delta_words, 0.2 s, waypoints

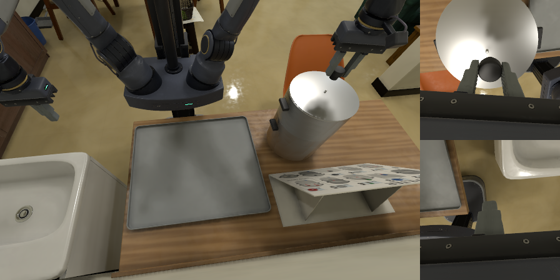R -447 444 338, 0 100 0, -99 0 -11, 0. L 356 361 433, -1 100 0, -99 -1 10, 32. Base. Camera 735, 1 86 51, 100 -1 0

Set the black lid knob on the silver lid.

R right 0 tipaway 0 open 1 L right 6 up 1 ccw 1 close 7 B500500500
